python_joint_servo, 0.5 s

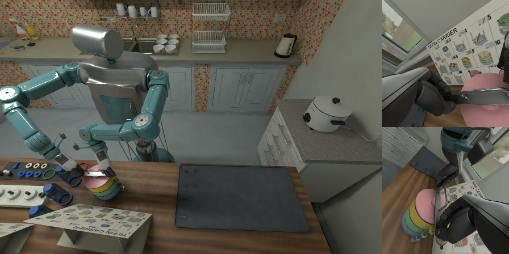R joints 94 37 -107 97 98 -37 -16, 481 -82 209, 0 0 -100, 34 94 0, 22, tips 15 28 124, 21 65 125, 4 64 125. L joints 91 12 -103 102 60 -105 136, 451 71 210, -1 0 -100, -69 -72 0, 22, tips 15 -28 125, 21 -66 126, 4 -64 126. Torso joints 391. Base. Camera 773 548 991, -66 -13 -74, -19 98 0
right.servo_j([1.642, 0.654, -1.859, 1.695, 1.707, -0.654, -0.276])
right.gripper.move(0.022)
right.move_thumb(0.015, 0.028, 0.124)
right.move_index(0.021, 0.065, 0.125)
right.move_middle(0.004, 0.064, 0.125)
left.servo_j([1.592, 0.214, -1.800, 1.785, 1.041, -1.828, 2.382])
left.gripper.move(0.022)
left.move_thumb(0.015, -0.028, 0.125)
left.move_index(0.021, -0.066, 0.126)
left.move_middle(0.004, -0.064, 0.126)
torso.move(0.391)
base.move(0.000, 0.000, 0.000)

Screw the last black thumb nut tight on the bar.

right.servo_j([1.626, 0.660, -1.850, 1.923, 0.952, -0.839, 0.899])
right.gripper.move(0.004)
right.move_thumb(0.016, 0.042, 0.120)
right.move_index(0.020, 0.055, 0.123)
right.move_middle(0.004, 0.060, 0.124)
left.servo_j([1.662, 0.388, -1.894, 2.021, 0.834, -1.506, 1.973])
left.gripper.move(0.004)
left.move_thumb(0.016, -0.043, 0.120)
left.move_index(0.021, -0.054, 0.122)
left.move_middle(0.004, -0.058, 0.123)
